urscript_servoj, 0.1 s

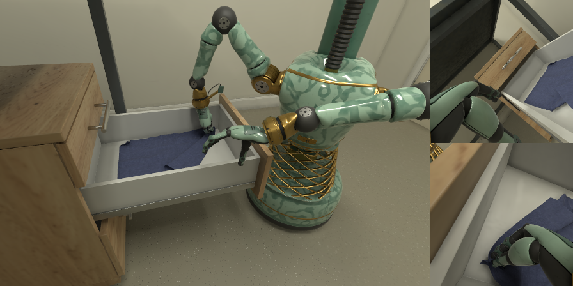R joints 160 31 -61 127 19 -29 -102, 141 -356 346, -57 -1 -82, 76 38 -53, 0, tips 10 36 105, 19 41 105, 2 44 108. L joints 117 2 65 88 55 14 -110, 421 -171 483, 22 -39 -89, -43 78 -45, 81, tips 13 10 103, 18 -89 104, 3 -89 105. Torso joints 128. Camera 804 -10 820, -73 -36 -59, -47 88 4
servoj([2.7896, 0.5373, -1.0570, 2.2190, 0.3348, -0.5142, -1.7781]) # right
rq_move(255) # right
set_thumb([0.010, 0.036, 0.105]) # right
set_index([0.019, 0.041, 0.105]) # right
set_middle([0.002, 0.044, 0.108]) # right
servoj([2.0425, 0.0313, 1.1359, 1.5433, 0.9618, 0.2454, -1.9195]) # left
rq_move(0) # left
set_thumb([0.013, 0.010, 0.103]) # left
set_index([0.018, -0.089, 0.104]) # left
set_middle([0.003, -0.089, 0.105]) # left
set_torso([0.128])

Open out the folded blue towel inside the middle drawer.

servoj([2.8102, 0.5631, -1.0675, 2.2345, 0.3334, -0.4861, -1.7964]) # right
set_thumb([0.014, 0.053, 0.100]) # right
set_index([0.017, 0.030, 0.101]) # right
set_middle([0.004, 0.034, 0.103]) # right
